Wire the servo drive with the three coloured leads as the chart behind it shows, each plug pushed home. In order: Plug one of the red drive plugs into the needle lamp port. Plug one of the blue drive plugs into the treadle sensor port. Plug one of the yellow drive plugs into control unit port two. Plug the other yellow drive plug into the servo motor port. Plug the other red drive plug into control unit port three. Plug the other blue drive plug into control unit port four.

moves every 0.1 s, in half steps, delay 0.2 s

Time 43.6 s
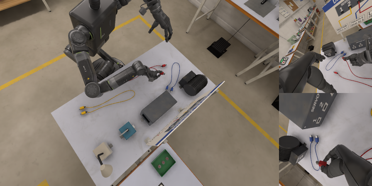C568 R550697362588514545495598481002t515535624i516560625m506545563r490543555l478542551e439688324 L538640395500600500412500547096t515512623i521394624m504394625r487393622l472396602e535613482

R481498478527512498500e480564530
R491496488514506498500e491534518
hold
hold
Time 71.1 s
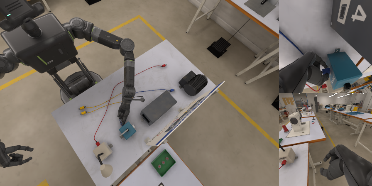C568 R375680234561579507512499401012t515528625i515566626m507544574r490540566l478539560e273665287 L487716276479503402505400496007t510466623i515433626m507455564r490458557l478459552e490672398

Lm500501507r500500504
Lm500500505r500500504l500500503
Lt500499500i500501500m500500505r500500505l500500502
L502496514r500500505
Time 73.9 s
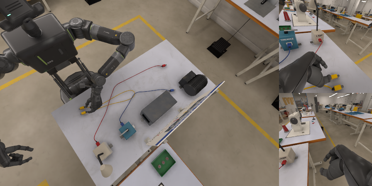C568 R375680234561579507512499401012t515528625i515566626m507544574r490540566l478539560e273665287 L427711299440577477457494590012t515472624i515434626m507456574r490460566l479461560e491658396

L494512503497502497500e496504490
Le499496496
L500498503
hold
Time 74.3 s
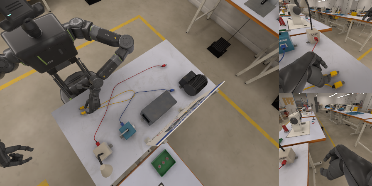C568 R375680234561579507513499401012t515528625i515566626m507544574r490540566l478539560e273665287 L425715299443579477460497591012t515472624i515434626m507456574r490460566l479461560e490660394

L500500500
L493508498
L483520496
L476530494500498500500
L475532493
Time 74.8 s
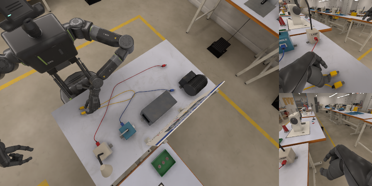C568 R375680234561579507513499401012t515528625i515566626m507544574r490540566l478539560e273665287 L424716299443579477460497591012t515472624i515434626m507456574r490460566l479461560e490661393

L478528493
L485520495
L492510500
hold
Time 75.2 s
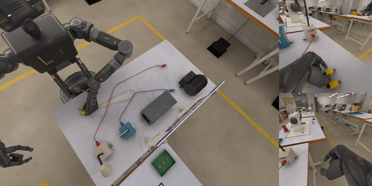C568 R375680234561579507512499401012t515528625i515566626m507544574r490540566l478539560e273666287 L420723297443579477459497591012t515472624i515434626m507456574r490460566l479461560e488668389

hold
hold
Lt500498500i500503500
Lt500495500i500506500
hold
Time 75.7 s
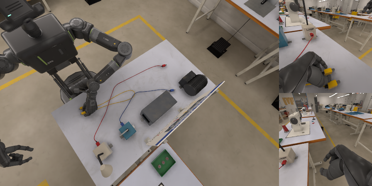C568 R375680234561579507513499401012t515528625i515566626m507544574r490540566l478539560e273666287 L419724297443579477459497591012t515472624i515434626m507456574r490460566l479461560e487669389

Lt500496500i500506500
Lt500496500i501506500
Lt500501500i500502500
Lt500495498i501506497r500500499l500500499
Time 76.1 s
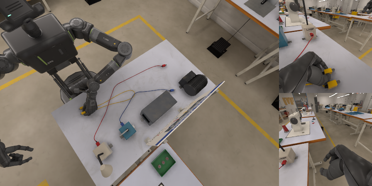C568 R375680234561579507513499401012t515528625i515566626m507544574r490540566l478539560e273666287 L419724297443579477459497591005t515468624i515439626m507456574r490460566l479461560e487669389

Lt501489496i502511495m500500497r500500497l500500497
Lt501485495i502513495
Lm500500497r500500497l501500497
Lm500500497r500500497l501499498
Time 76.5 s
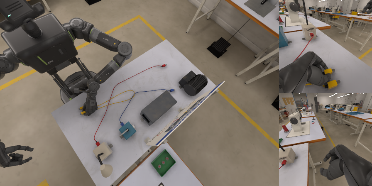C568 R375680234561579507513499401012t515528625i515566626m507544574r490540566l478539560e273666287 L419724297443579477459497591003t515467624i516442625m507456572r490460564l479460558e487669389

Lt502487496m500500497r500500497l501499498
Lm500500497r500500497l500500498
hold
L501486501m500500497r500499497l500500498
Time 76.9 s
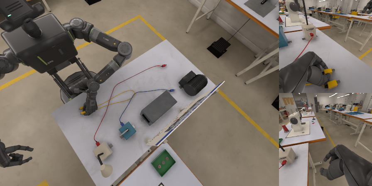C568 R375680234561579507513499401012t515528625i515566626m507544574r490540566l478539560e273666287 L419724297443579477459497591003t515467624i516442625m507456568r490460560l479460555e487669389

L504466504500498503500
L515438508502490511500
L532414512507478526500m500500497r499499498l500499498e516452536
L558410520509468537500e522452561
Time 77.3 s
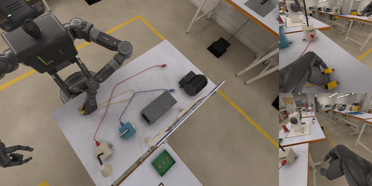C568 R375680234561579507513499401012t515528625i515566626m507544574r490540566l478539560e273666287 L420718297441577476456495590003t515467624i516442625m507456566r490459558l479460553e489666390

L586420530510462544500e526462589
L608446540511460549500m500499499r500498499e524480605
L624472542511460549500
L629492546513460547500
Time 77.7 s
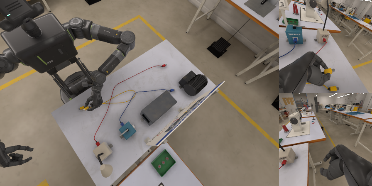C568 R375680234561579507513499401012t515528625i515566626m507544574r490540566l478539560e273665287 L435702302429560464440474575003t515467624i516442625m507456563r490458556l478459551e493658407

L630500547513458547500
L628502547511458549500
L626504545511460549500e493508573
L628504547513460547500
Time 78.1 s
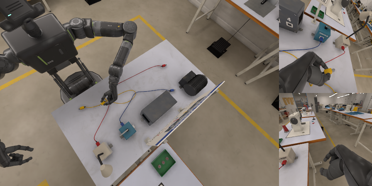C568 R375680234561579507513499401012t515528625i515566626m507544574r490540566l478539560e273665287 L458700309425541448434449556003t515467624i516442625m507455563r490457556l478459551e494660423

L625502547513460547500
L624502545513458547500
L624502545510458547500
L624502545510460547500
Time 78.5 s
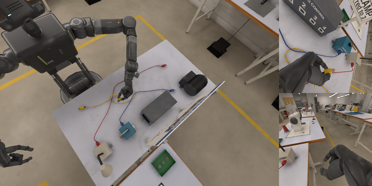C568 R375680234561579507513499401012t515528625i515566626m507544574r490540566l478539560e273665287 L485701318432521430443424532003t515467624i516442625m507455563r490457556l478459551e493662436

L624502545512460546500e497500511
L619508544513460547500e500498497
L619518544513458547500e504502486
L606540534512460546500
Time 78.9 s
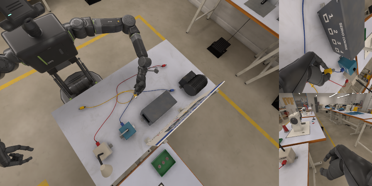C568 R375680235561579507513499401012t515528625i515566626m507544574r490540566l478539560e273665287 L514701327453507412469405509003t515467624i516442625m507455563r490457556l478459551e491663441

L585562520510462542500
L561564502508470533500
L542550487506480522500
L527528482502490511500
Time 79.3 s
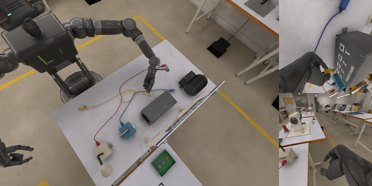C568 R375680235561579507512499401012t515528625i515566626m507544574r490540566l478539560e273665287 L534712331475503403498400498003t515467624i516442625m507455563r490457556l478459551e493667434

L512512487
L506500495
hold
L501496499
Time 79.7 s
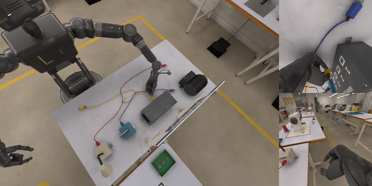C568 R375680234561579507513499401012t515528625i515566626m507544574r490540566l478539560e273665287 L538716328479503402503400497003t515467624i516442625m507455563r490457556l478459551e493670429

hold
hold
L499498501
hold
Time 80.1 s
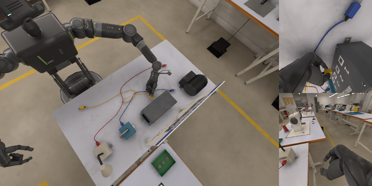C568 R375680235561579507513499401012t515528625i515566626m507544574r490540566l478539560e273665287 L538716328480503402503400497003t515467624i516442625m507455563r490457556l478459551e493670428

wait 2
L504498496500502500500
L509500492499504501500
L508500491
L505500493
L503496495
